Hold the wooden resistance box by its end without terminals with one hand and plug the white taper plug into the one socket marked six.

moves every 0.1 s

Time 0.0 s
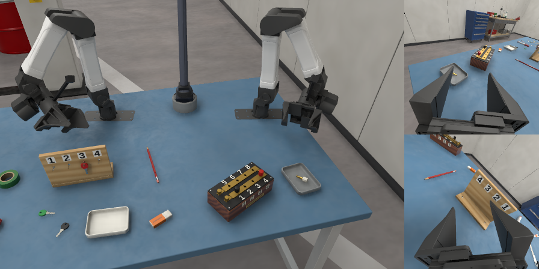C539 R406651444564538434465438430075 L574650445454523414412502547075

hold
R504498500499495504500 L500501499501502498500
R511495499497488509500 L500503497503505496497
R519492499494479516500 L501505494505509493500
R526490499491471521500 L501506492506512490500
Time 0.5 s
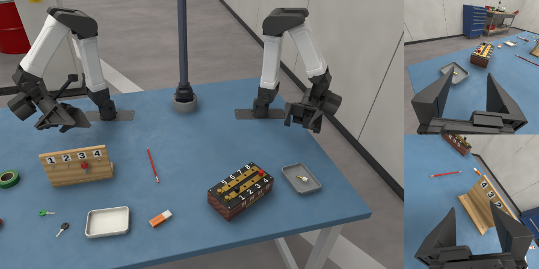C539 R410649444570543443484432429075 L574651444451529418415505553072

R531490501489466523500 L500505491506514489500
R532490502488464523500 L500505492506515488495
R531492503487464522500 L500504493506516487500
R530493504485463522500 L500503493506517486500
R529495504484462521500 L500502493505517486500
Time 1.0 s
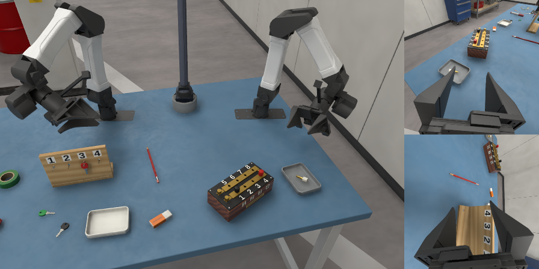C539 R422646445576558470537424447075 L574653441442544432429513569067

R528497504484463519497 L500501493505517486495
R526498502483462518500 L501500494504517486500
R526499500482462517500 L501500494504518486500
R526499496480462516500 L501500494504518486500
R527500493479462515500 L501499493504518486495
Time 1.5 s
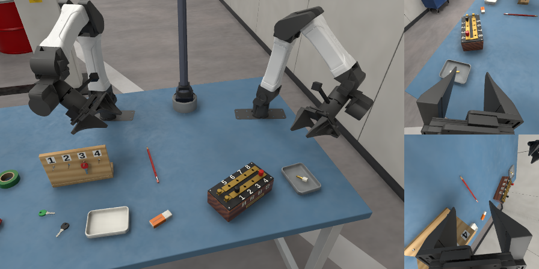C539 R434646445567574495575434505072 L575653437438562452455522586057

R527501490479462513500 L501499492503518486500
R527502487479462513500 L501499492502519486500
R530502484478463512500 L501500492502519486500
R534502481477462511500 L502500492503519486495
R539502479477462510500 L503500491503519486500
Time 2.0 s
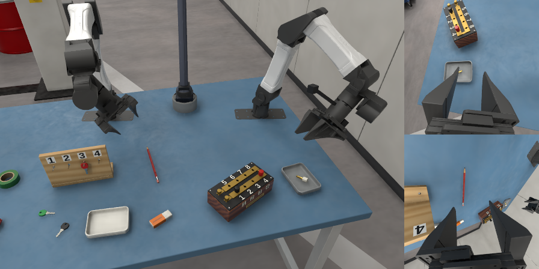C539 R446646439554584503567455559072 L576653434442575469482525595052

R542504477476463509500 L504500491502519486497
R548506476476463508500 L504501490502520486500
R555507474476463508497 L503502489502520487500
R559507475476465507500 L503504487502519487500
R561506477476467506500 L503505487502518488495
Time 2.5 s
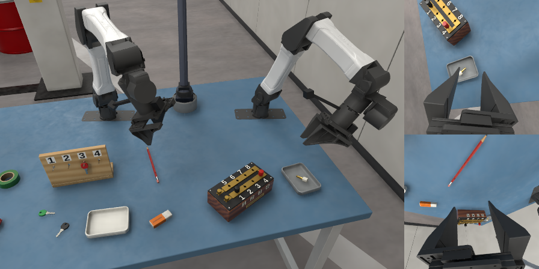C539 R466649429542591498527490596069 L577654429452587486514523596049

R562507479477469505500 L504507486502518489500
R565510481478471504500 L504509485503517490500
R566513483479474504500 L504511485503516490500
R567514486479475503500 L504512485503516490495
R569514488480476503500 L504514485502516491500
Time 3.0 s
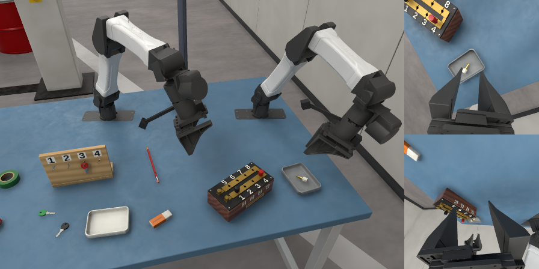C539 R496653420540590483482526595069 L579658422466594500542515589039

R570514491480477502497 L503515484503515492500
R571515492480479502497 L503517484503514492500
R568516493480480502500 L502518484503514492495
R563516494481482502500 L501519486503513493500
R556515497483485501500 L501519486503512494500
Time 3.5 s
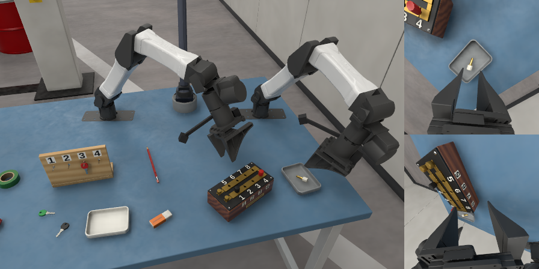C539 R524659417544585470455549574066 L580665415478597509561506579034

R546512499486488501500 L501517489503510495500
R536509500489491501500 L500514492503508496500
R524506501493494500500 L499510496
L499506498501503499500
R506501500
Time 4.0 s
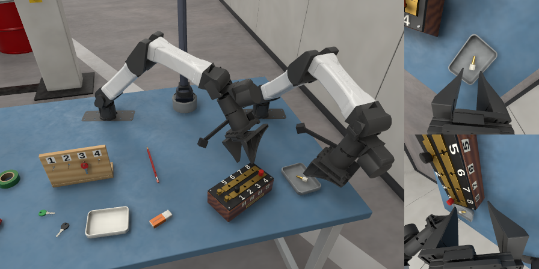C539 R535662417547581465448557563066 L580669413483598513567502574034

hold
hold
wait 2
R503506495 L500508500502500499489
R504509491498499501500 L500515502504500497500
R505512490 L500521503505499496500
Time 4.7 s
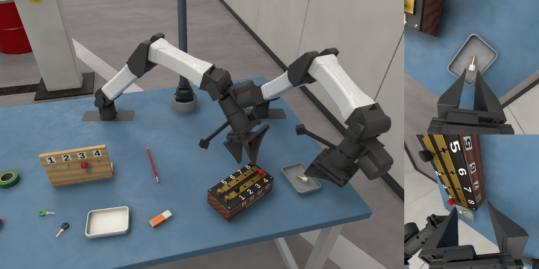C539 R536663416547581465448558563066 L580671413484598515567500574023

R505513489498499501494 L499523503505499496500
R504512489 L499521503
R503511491 L498518502502499499500
R502508494 L498514501
R502506496 L499511500
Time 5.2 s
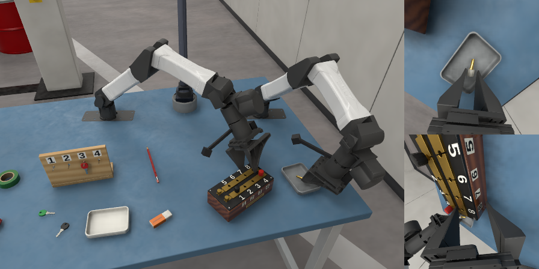C539 R537668413547581464447558561060 L580679414487597518566495575023

R500507498501499500500 L499508500
R498510500502499502500 L499505500501500500497
R497512501 L499503500
R495513501502500503487 L498503500501500499480
R492518502504500504500 L499503500
